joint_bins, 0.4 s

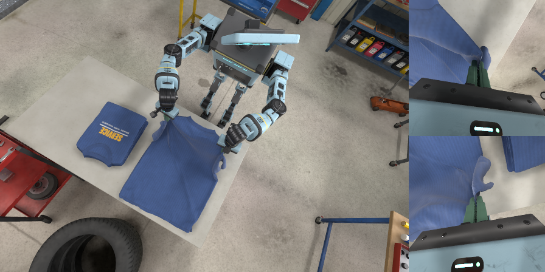R joints 129 13 -84 44 -90 101 -144, 670 -162 1044, 4 0 -100, -8 -100 0, 3. L joints 128 16 -82 45 -92 102 -146, 674 190 1047, 5 -1 -100, -8 100 -2, 3. Torso joints 388. Base. Camera 1094 121 2043, -40 -5 -91, -47 87 15

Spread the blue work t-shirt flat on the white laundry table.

128 128 128 128 127 128 128 11 145 128 83 127 168 111 126 1 128 128 128 128
